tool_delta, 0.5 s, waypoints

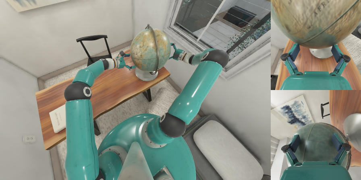R 249 527 628, -78 13 61, -9 94 -32, 96. L -23 535 518, 81 34 48, 41 25 -88, 96. Camera 1496, 0 90 44, 100 0 0

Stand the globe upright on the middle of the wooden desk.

R476448496500499498499 L555488485500501500500
